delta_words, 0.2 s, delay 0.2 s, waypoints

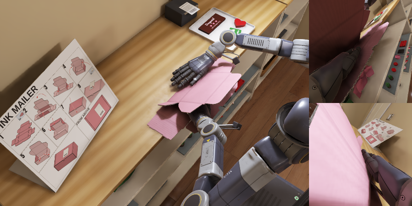R 175 1043 916, -23 94 -23, -81 -32 -49, 26, tips 53 106 72, 26 140 101, 4 153 102, -18 145 97, -40 124 84. L 184 1062 764, -8 93 36, 17 37 -91, 29, tips 55 -104 74, 27 -143 98, 4 -153 103, -18 -143 99, -40 -123 85. Base. Camera 1816, 1 79 62, 100 -1 0

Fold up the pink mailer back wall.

R right 7 down 21 near 4 tipaway 5 ccw 3 open 24t522476514i500503496m500499501r500500501l500500501 L left 1 down 10 near 3 tipnear 3 ccw 1 tipright 1 close 14t499500500i499502502m500510509r500499497l500501501 B500500500
